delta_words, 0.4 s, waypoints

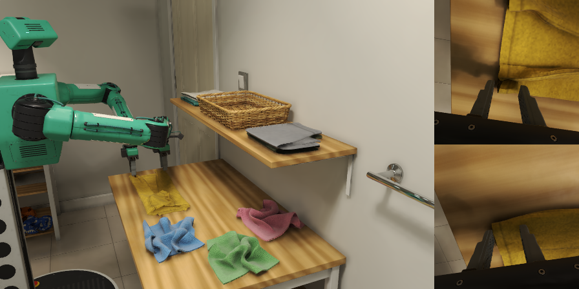R -269 636 1689, 1 100 -1, 35 -1 -94, 39. L -407 637 1637, -1 100 -1, 36 0 -93, 37. Base. Camera 679, -1 30 95, 100 2 0

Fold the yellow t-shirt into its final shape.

R away 1 ccw 1 L right 1 down 1 near 1 tipaway 0 B500500500
